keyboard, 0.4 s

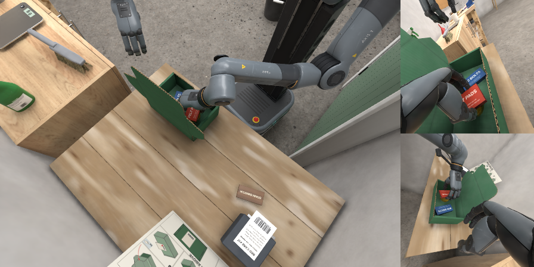R -217 546 520, -7 100 0, 25 1 -97, 40, tips 17 19 123, 26 75 125, 6 75 125, -15 75 121. L -40 693 352, 2 100 0, 95 -2 -32, 44, tips 16 -15 124, 26 -76 124, 6 -76 125, -15 -76 121. Base. Camera 754, -2 94 34, 100 2 0

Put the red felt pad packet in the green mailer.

R> x1 L> d1 f19 x15
